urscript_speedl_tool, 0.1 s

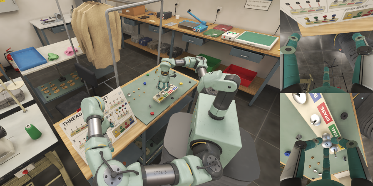R 178 775 938, 0 100 0, -27 0 -96, 27, tips 0 -21 147, 20 12 146, -18 10 146. L -203 658 404, 0 100 0, 36 0 93, 142, tips 0 82 147, 71 -41 147, -71 -41 147. Base. Camera 1664, -2 66 75, 100 3 0

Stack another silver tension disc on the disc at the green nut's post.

speedl(in_tool([-0.002, 0.000, 0.057, 0.00, 0.00, 0.00]), a=5) # right
rq_move(235) # right
set_thumb([0.000, 0.000, 0.000]) # right
set_index([0.000, 0.000, 0.000]) # right
set_middle([0.000, 0.000, 0.000]) # right
speedl(in_tool([0.000, 0.000, 0.000, 0.00, 0.00, 0.00]), a=5) # left
rq_move(0) # left
set_thumb([0.000, 0.000, 0.000]) # left
set_index([0.000, 0.000, 0.000]) # left
set_middle([0.000, 0.000, 0.000]) # left
set_base([0.000, 0.000, 0.00])
